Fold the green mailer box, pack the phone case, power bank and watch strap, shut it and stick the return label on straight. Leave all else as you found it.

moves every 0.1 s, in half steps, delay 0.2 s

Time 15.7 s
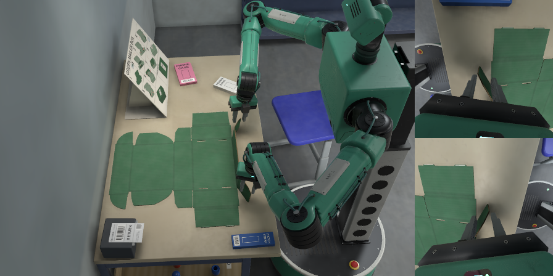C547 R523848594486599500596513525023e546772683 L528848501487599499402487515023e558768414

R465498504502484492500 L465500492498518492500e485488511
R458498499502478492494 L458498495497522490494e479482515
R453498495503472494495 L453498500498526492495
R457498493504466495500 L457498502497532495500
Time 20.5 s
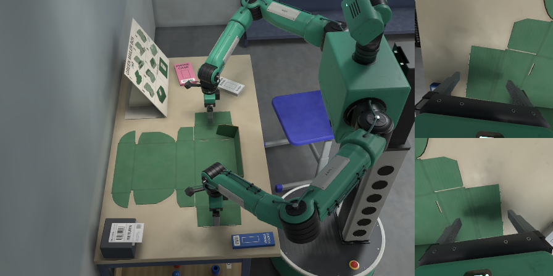C547 R492851610500600497495503600110e543760682 L498851483500600504497496600110e557762415

R502498499
hold
hold
hold
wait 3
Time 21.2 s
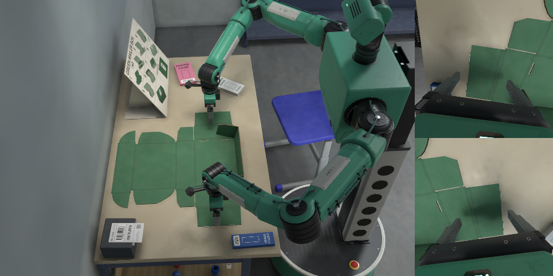C547 R493850610500600497495503600110e543760682 L498851483500600504497496600110e557762415

hold
hold
hold
L500500500
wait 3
R514522501 L511522507
R525544499500502500500 L518546515
R521548500 L514550513
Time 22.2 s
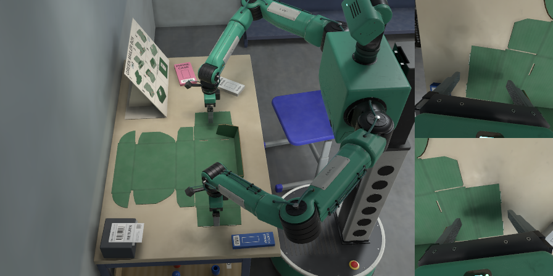C547 R493850610500600497495503600110e543760682 L498851483500600504497496600110e557762415

R511536498 L507536508
R504518500 L505520501
hold
hold
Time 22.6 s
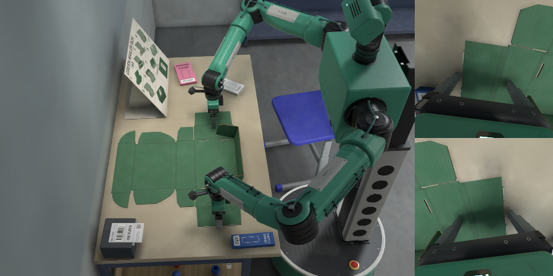C547 R496860610500600497496503600110e543764681 L500860485500600503496497600110e555767417

R501500495 L504506507
R502498487 L504504514
R502496483 L504502519
R502496483 L504500519
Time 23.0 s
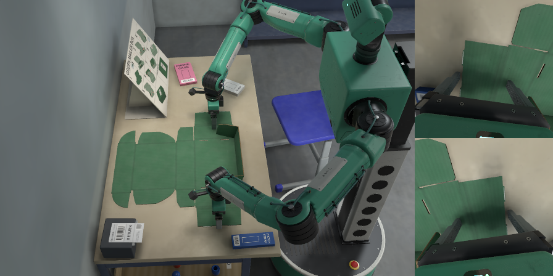C547 R496860610500600497496503600110e542764681 L500860485500600503496497600110e555767417

R503494485498500501500
hold
hold
R504496486
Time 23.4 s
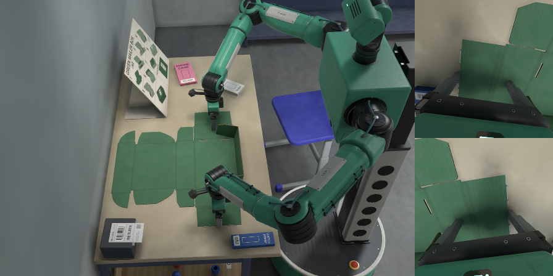C547 R496860608500600499496501600110e541764680 L500860486500600503496497600110e554767418

R504494486494500501500 L502498515
R504488486489500502500 L502492515507500500500
R503478485484500500500 L502482515514500501500
R503468485477498500500 L503470517522500501500
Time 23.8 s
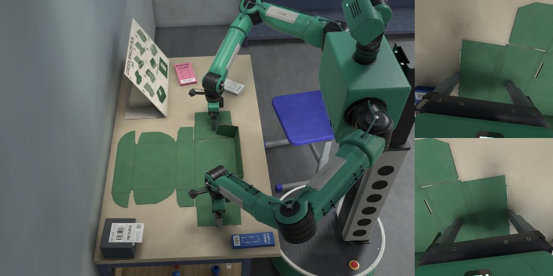C547 R496860608500600498497502600110e541764680 L500860486500600502496498600110e554767418

R504462484472498500500 L503462517527500503500
R505454481465500500500 L503454521533502501500
R503450477460500498500e537502536 L502448524540502502500
R504444472454498497500e535502533 L501444530548500502500
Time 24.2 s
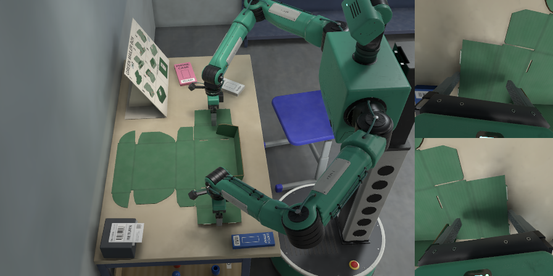C547 R496853608500599485496515599110e546764685 L500854487499599516496484599110e559767414

R504440463450498497500 L502440538552500502500
R504442451446500499500 L502442550552502502500e529518483
R505450441446500499500 L502450563555502503500e520522491
R504464432448500498500 L500464574554500501500e509534499
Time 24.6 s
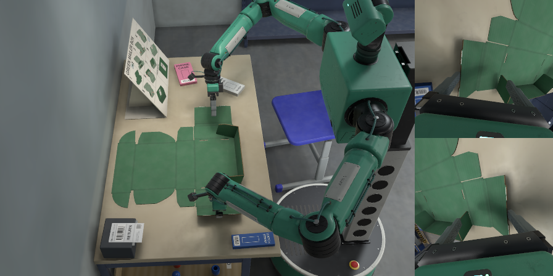C547 R497841604502590456497544590110e555763693 L500841490498590544496456590110e568767407

R504482435457500497484 L499486570545500502484e500536504
R503520473487500498500 L503524533513500499500
R500546516521500500469 L504554486480500498469
R501542537532500502500 L505542465468500500500
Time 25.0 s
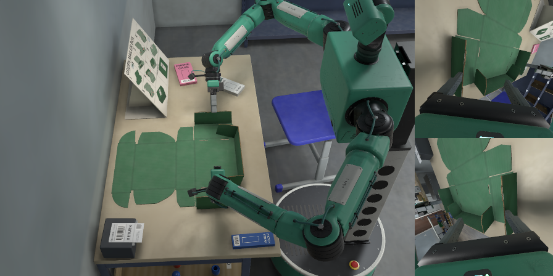C547 R497834593502574433497567574094e558768695 L500834501498574567497433574094e571770406

R503536537530500503470 L508534463470500501470
R504530535524500502500 L506528466477500500500
R501526530519500501475 L503526470481500499474
R499520526514500501500 L503520473486500499500
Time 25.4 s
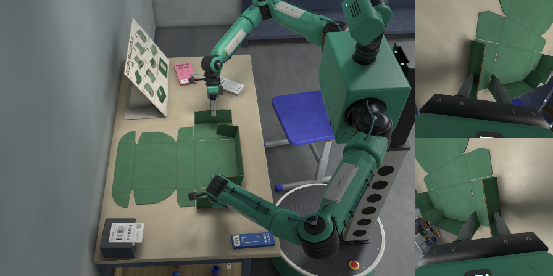C547 R497843600501587450496550587043e555767693 L500844495498587550497450587044e568769407

R500512523510500501477 L502514476493500500477
R501510522 L503508477496500500500
R501508518503500501500 L503506482497500499500
R503504505 L502502496500500500500
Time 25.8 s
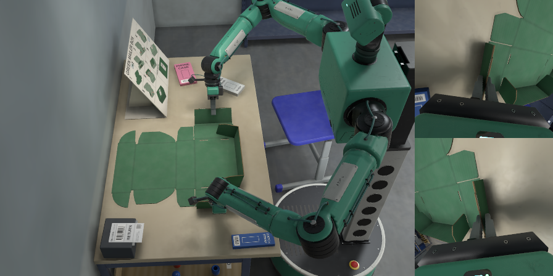C547 R496848607501591460497540591006e555766693 L500848488499591541496459591004e568768407

L502502499
hold
L502498499
hold
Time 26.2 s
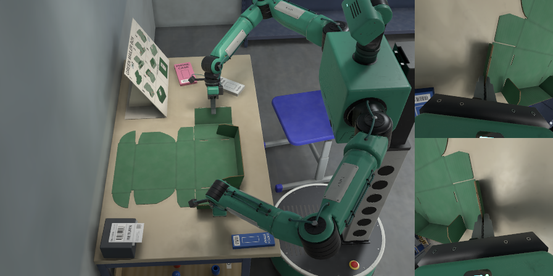C547 R496849608501592460496540592002e556766694 L501849487499591540496459591002e569768407

hold
R500498500
R498500501
hold
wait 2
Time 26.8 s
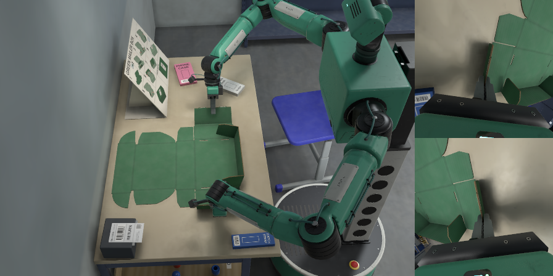C547 R496849608501592460496540591002e556766694 L501849487499591541496459591002e569768406

R504468486519500501500e471468478 L501468513481500499500
R504440472536500502500 L500438528462500499500
R505428458543500503500 L497428543458502499500e427442550
R507438449539500500500 L501438553461502497500
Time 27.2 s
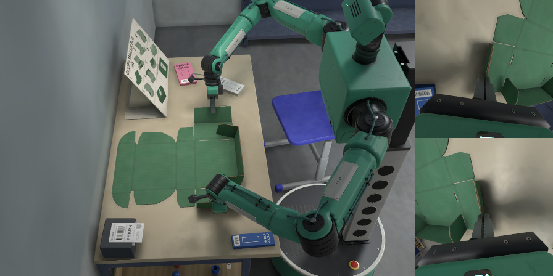C547 R496844606501595469497531595002e554764692 L500845488499595531496469595002e567767407

R506444439538498501500 L500442563462500499500
R506452434538500501500 L500450567462500499500
R507462429537500499500 L499460570464500498500
R507472433533500501516e440464387 L500472567467500499516e426466603
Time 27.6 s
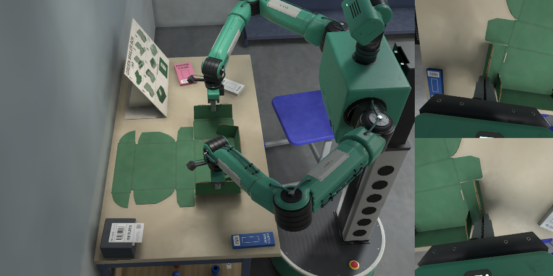C547 R496832596499600501496499600002e540751678 L500832499500600500496500600002e552755420

R506484450522500501500 L499484549477500500500
R504494479509500499533 L501492522491500501536
R501502518490500499500 L504502484512500500500
R497510546471498498513 L500510453529502502512
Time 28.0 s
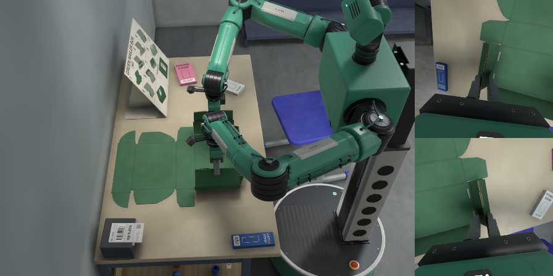C547 R497827584499598522497478598029e528743656 L499828510501598479496521598029e537748439

R481516562460500498500 L485518435538500501500
R458516559460500498500 L465518437540500502503
R428512542472500500500 L433512453529500502500e530526464
R403506517486500499510 L408506473514500501508e486514515
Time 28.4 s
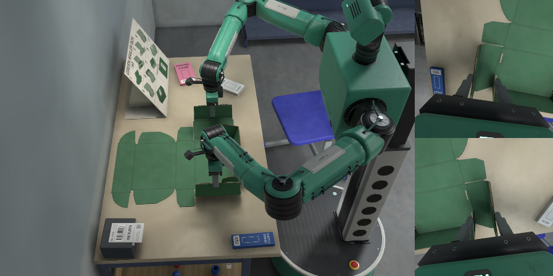C547 R494830594500600501497499600052e535748670 L497830500500600499496501600055e545752427

R397506498496500500500 L397508491e461514544
R404514487501500502523 L404516503498500501523e451514559
R429530474505500501500 L428530519494500501500
R456552465507500500527 L454550532491500501527
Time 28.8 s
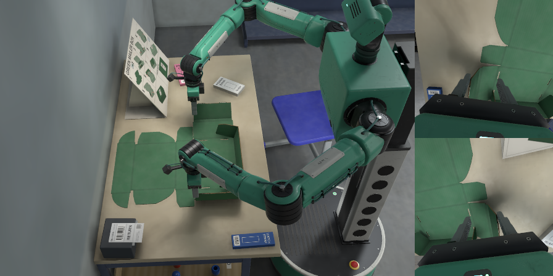C547 R474832598501600491496509600072e535753672 L477833495500600510496490599073e546757426

R477574458508500502500 L473574541491500501500
R488582456506500503500 L485582541494500501500
R494556471504500502500 L495556526497500502500
L499518510
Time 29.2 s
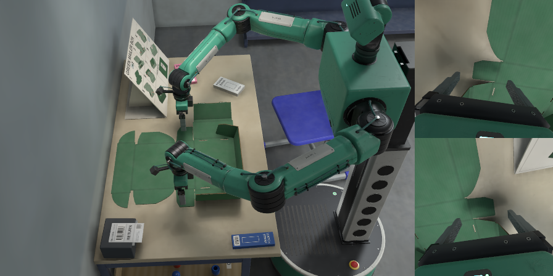C547 R464845590500600496496504600110e527760658 L467846502501600505496495600110e537762439

R504496500
hold
hold
hold
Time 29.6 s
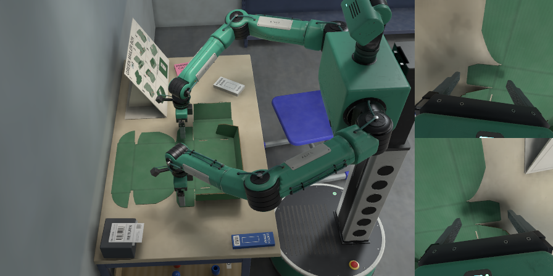C547 R464850588500600497496503600110e525763653 L467850505500600504496496600110e534766444

R500500500
hold
R502498499 L503498501
hold
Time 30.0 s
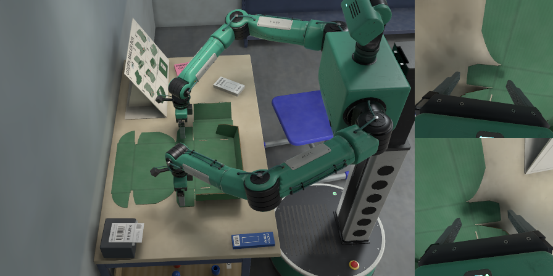C547 R463850588500600497496503600110e525764653 L467851505500600504496496600110e534766444

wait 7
L504496500
hold
hold
hold
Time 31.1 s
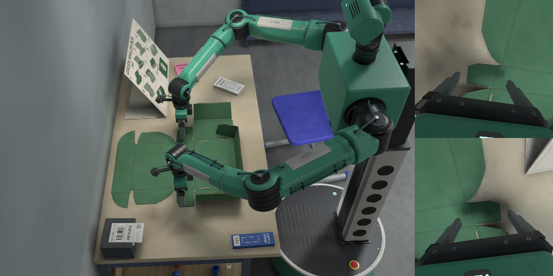C547 R463850588500600497496503600110e525764653 L467850505500600504496496600110e534766443

R503522498 L505522504
R503546494e494526478 L508546509e492522518
R503550494e493526476 L507550508
R501536497 L504534502
R503518501 L503516501
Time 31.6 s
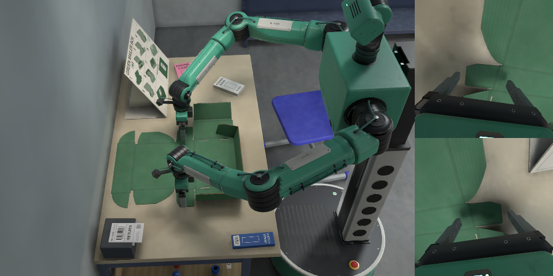C547 R464855587500600497496503600110e525766651 L468856506500600504496496600110e534769445

R504504500
R504502500499500498500 L503502501
hold
hold
